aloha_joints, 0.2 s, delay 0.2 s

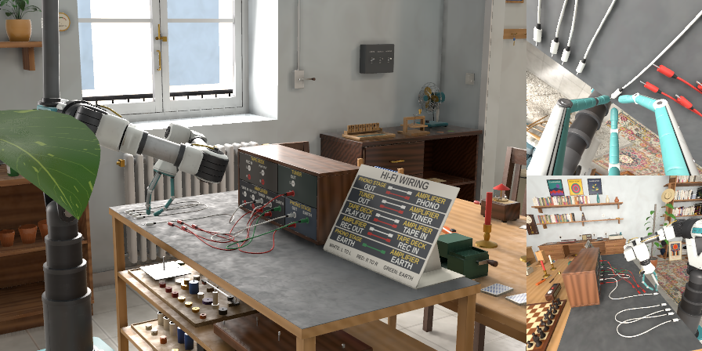R joints 69 32 -77 108 -89 98 -17, 325 -18 51, -35 6 -93, 2 -100 -7, 20, tips 0 -16 199, 14 8 199, -14 8 200. Torso joints 341. Base. Camera -820 -2287 700, 57 79 -20, 81 -59 0
[1.197, 0.557, -1.349, 1.882, -1.546, 1.713, -0.294, 0.11, 0.000, -0.016, 0.199, 0.014, 0.008, 0.199, -0.014, 0.008, 0.200, 0.341, 0.000, 0.000, 0.000]

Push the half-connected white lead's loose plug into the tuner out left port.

[1.141, 0.561, -1.382, 1.843, -1.612, 1.660, -0.334, 0.11, 0.000, -0.016, 0.199, 0.014, 0.008, 0.199, -0.014, 0.008, 0.200, 0.341, 0.000, 0.000, 0.000]
